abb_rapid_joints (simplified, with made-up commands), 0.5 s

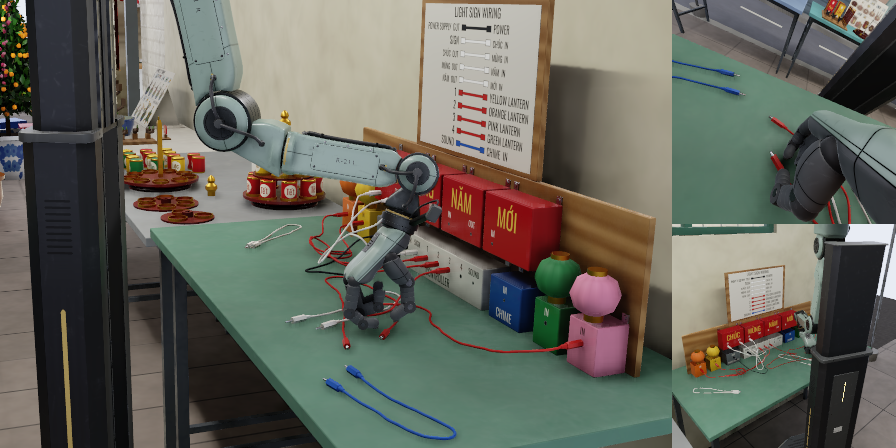R joints 9 4 79 -14 -101 165, 425 -128 17, 28 -11 -95, -95 -16 -26, 9, tips 22 37 128, 24 77 131, 8 53 90, -13 49 79. Torso joints 834. Base. Camera 313 -1598 546, 1 97 -23, 100 -1 2
MoveAbsJ [9.3,4.2,78.5,-13.8,-101.3,164.7], v10, fine, tool0;
g_MoveTo 8.6;
Set_thumb [21.8,37.0,128.4];
Set_index [23.5,76.7,130.5];
Set_middle [8.3,52.5,89.6];
Set_ring [-13.4,48.6,79.5];
Set_torso [834.0];
Set_base [0.0,0.0,0.0];

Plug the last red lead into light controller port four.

MoveAbsJ [7.2,15.2,57.2,-17.5,-106.0,166.6], v200, fine, tool0;
g_MoveTo 8.8;
Set_index [23.5,76.6,130.5];
Set_middle [8.3,52.5,89.7];
Set_ring [-13.4,48.1,78.9];
Set_base [-0.2,0.0,0.0];
